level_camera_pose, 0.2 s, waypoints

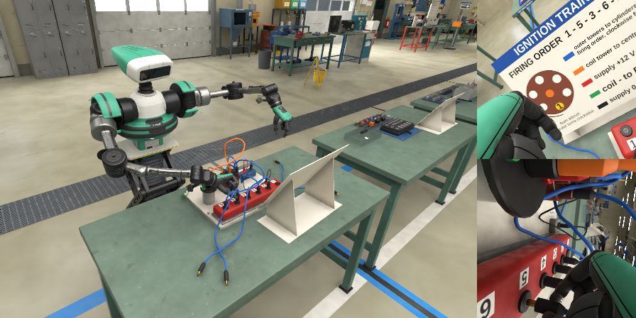R 19 799 1111, 72 64 -27, 36 -1 93, 2, tips 15 36 124, 15 62 126, 7 45 65, -10 42 58, -22 41 53. L 233 605 1372, -1 100 -1, -73 0 68, 16, tips 15 -25 124, 15 -68 125, 7 -44 74, -10 -41 66, -21 -39 60. Base. Camera 917, 2 48 88, 100 -4 0
R505700528572564473536499593002t500500500i500500500m500500500r500500500l500500500 L558651593499600499427500568016t500500500i500500500m500500500r500500500l500500500 B500500500

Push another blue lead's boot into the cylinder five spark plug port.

R505701527572564473536499593000t501510498i502488497m500500499r500500499l501500498 Lr500500499l500500499
